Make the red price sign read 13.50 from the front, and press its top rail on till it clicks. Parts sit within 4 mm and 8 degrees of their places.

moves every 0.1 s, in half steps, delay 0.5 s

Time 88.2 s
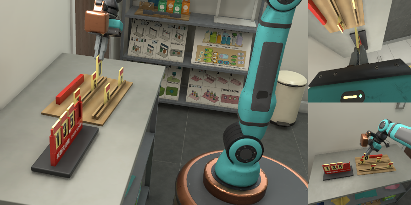C528 R464616543490587451598500479005

R478504417
R482512438
R491520461
R497518482
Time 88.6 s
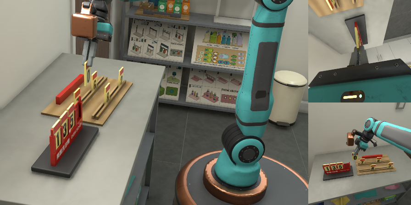C528 R458613523490587451598500481005

R501510496
hold
hold
hold
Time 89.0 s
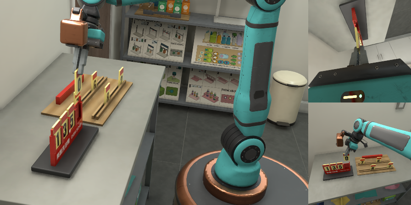C528 R454615509490587451598500481005

hold
hold
hold
hold
hold
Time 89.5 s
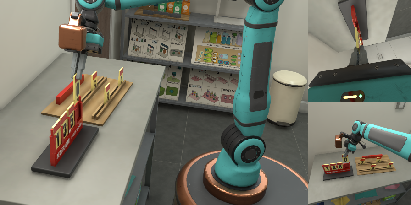C528 R454617507490586451598500481005

R503508504
R503520504
R501530504
R501532504
R503532504
R505532503
R502536502
R502542502
R502548500
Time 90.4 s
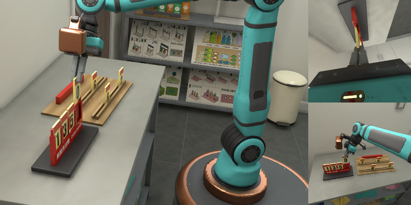C528 R454620508490586450598500481005

R502546500
R502540502
R502528502
R502514502
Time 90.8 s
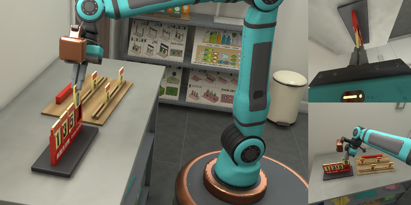C528 R454627508490586450598500481005

hold
hold
hold
R502498502500500500535
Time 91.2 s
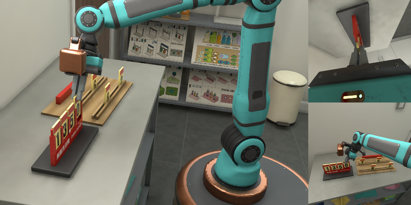C528 R454635508490586450598500481005

hold
hold
hold
R502488502
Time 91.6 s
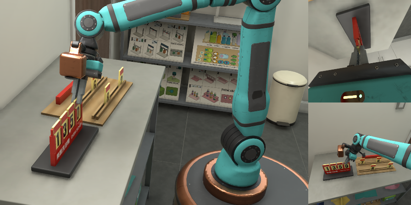C528 R454637508490586451598500481005

R502472502
R499450515
R493432536
R485438568
